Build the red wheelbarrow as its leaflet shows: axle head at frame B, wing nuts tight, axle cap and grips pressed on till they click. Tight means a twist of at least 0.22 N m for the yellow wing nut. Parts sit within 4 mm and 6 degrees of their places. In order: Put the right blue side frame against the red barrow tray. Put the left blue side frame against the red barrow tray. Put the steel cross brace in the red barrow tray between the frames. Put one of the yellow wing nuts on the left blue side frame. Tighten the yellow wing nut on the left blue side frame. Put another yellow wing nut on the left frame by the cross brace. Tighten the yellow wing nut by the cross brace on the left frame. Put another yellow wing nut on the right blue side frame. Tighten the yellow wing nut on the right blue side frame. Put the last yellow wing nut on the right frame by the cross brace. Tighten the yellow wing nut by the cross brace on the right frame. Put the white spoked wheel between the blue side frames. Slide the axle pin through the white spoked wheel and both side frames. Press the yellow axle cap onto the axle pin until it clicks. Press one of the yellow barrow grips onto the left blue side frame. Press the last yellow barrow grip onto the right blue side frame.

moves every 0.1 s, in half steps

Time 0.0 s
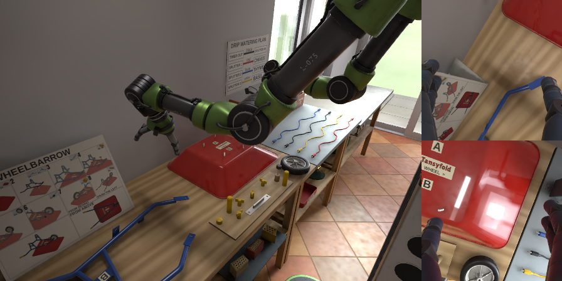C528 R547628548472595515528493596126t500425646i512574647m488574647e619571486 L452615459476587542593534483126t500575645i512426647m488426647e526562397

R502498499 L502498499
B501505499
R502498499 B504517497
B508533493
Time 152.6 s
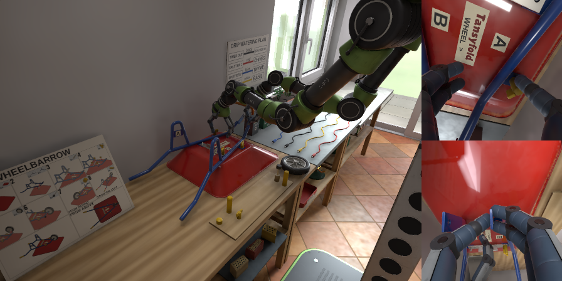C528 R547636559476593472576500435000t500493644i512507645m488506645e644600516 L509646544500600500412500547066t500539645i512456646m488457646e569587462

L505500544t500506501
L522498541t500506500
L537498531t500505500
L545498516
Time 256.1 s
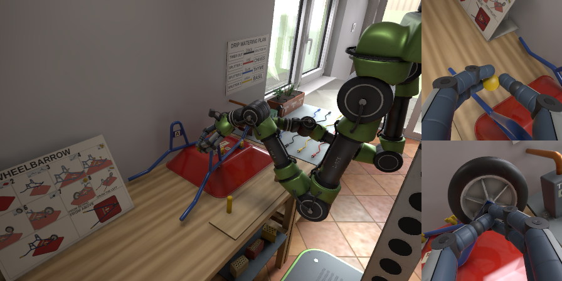C528 R553636555428520566568533565000t500495644i512505646m488506646e682645492 L490617466425565490482494598011t500517645i512495645m488483647e584645423

Rt500501500i500500501 L549452640489580519500
Ri500500501m500499499 L563474641485582514500t500496499m500506498
Ri500499500 L576496636480582509500
Rt500501500 L586518629476584505500
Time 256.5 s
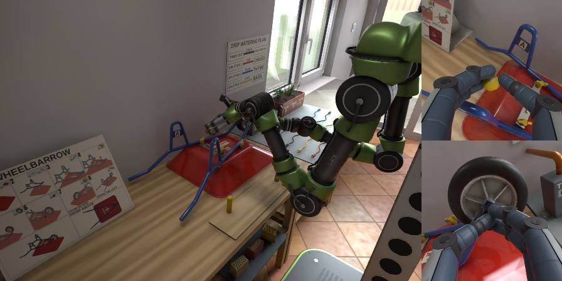C528 R554636555428520566568533565000t500495644i512504646m488505646e682645492 L498611489421558519525502597010t500517645i512496645m488483647e581645427

Rm500498500 L595540619473584500500
L598560604468582493500
L600580585464580489500
L598596562460578486500
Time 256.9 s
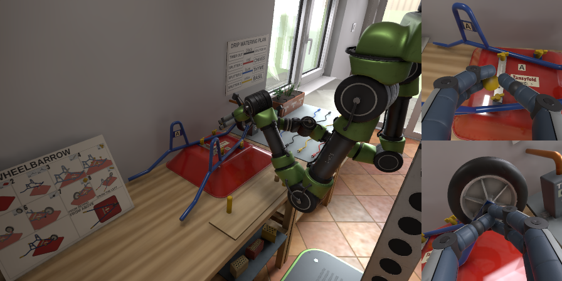C528 R554636556428520566568533565000t500495644i512504646m488505646e682645492 L513618507435564541563516576010t500517645i512496645m488483647e580644430

L589606537458572482500
L575608517461562483500
L553598504468544484500
L534584497479528488500
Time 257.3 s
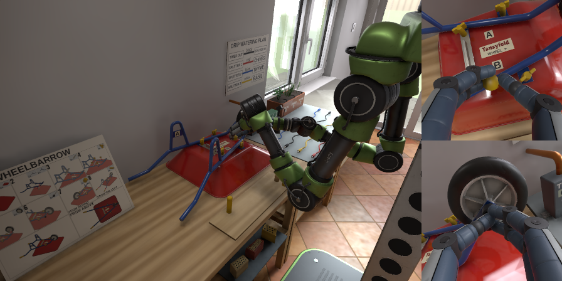C528 R554636556428520566568533565000t500495644i512504646m488505646e682645492 L526635512456577546586523545010t500517645i512496645m488483647e581644431

L517572494488514493500
Rt500502500 L509560496t500498500i500499501
L503550496m500505499
L501536497
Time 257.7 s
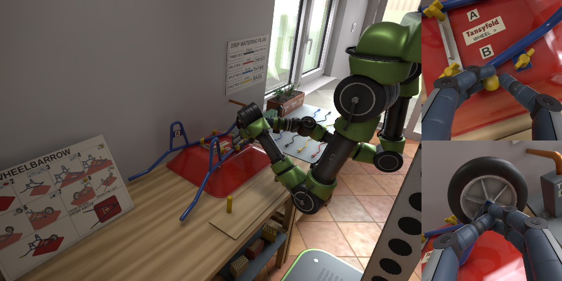C528 R554636556428520566568533565000t500496644i512504646m488505646e682645492 L528645511461581544589522539011t500517646i512495645m488484647e584645428

Lt500498499
Rt500511494i500491496m500491495
Rt500522486i500482491m500482490
Rt500528480i500476486m500477486 L502500499
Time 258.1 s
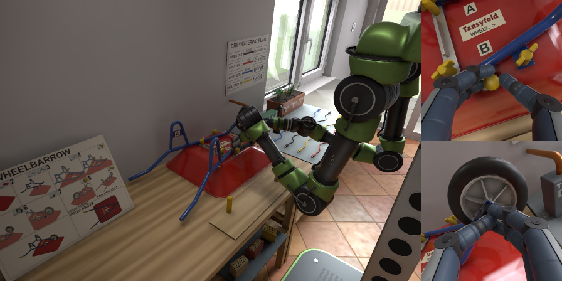C528 R554636556428520566568533565000t500499643i512503646m488504645e682645492 L528648511461581544589522539011t500518645i512495646m488484647e585645427

Rt500526482
Rt500522484m500480488
Rt500521485
Ri500481488m500481489
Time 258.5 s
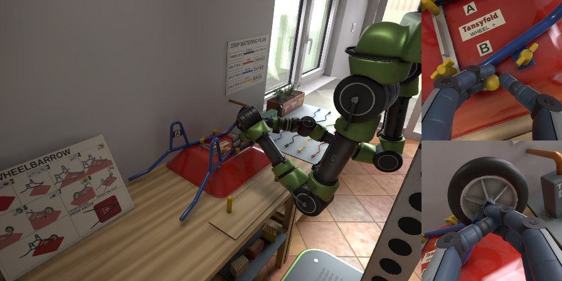C528 R553635556428520566568533565000t500503641i512500644m488501644e682645492 L528648511461581544589522539011t500518645i512495646m488484647e585645427

R501500497498502501500 L502502499
Rt500517488i500485491m500485491 L502506499498500501500
Rt500511493i500489495m500490495 L502508499
Rt500506496i500494497m500495497 L500510500
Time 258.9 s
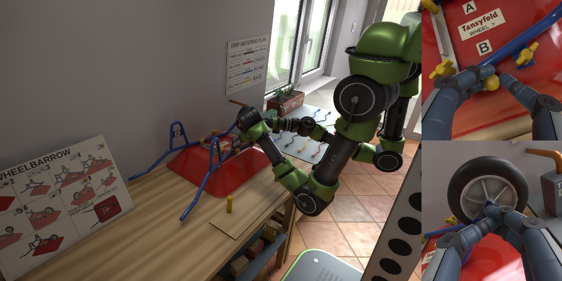C528 R553636556428521566569534564000t500502641i512500644m488501644e682645492 L528649511461581543589523539011t500518645i512495646m488484647e585645427

R502498499t500500499i500499500m500499500 L499508498499500503500
Rt500494503i500504502m500504502 L499508498
Rt500495502
Rt500495502i500504501m500503501 L502502499
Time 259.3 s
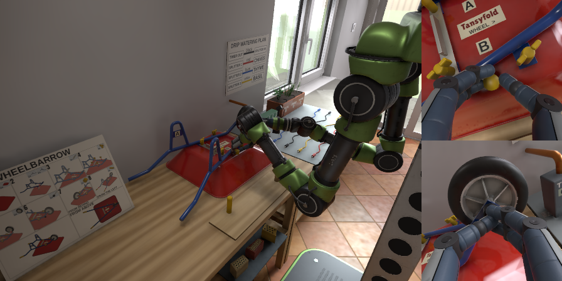C528 R553636555428521566569534564000t500499642i512502645m488504646e682645492 L528650511460581543589524539011t500518645i512495646m488484647e586645427

Rm500503501
hold
hold
Rt500495502i500504502m500503501
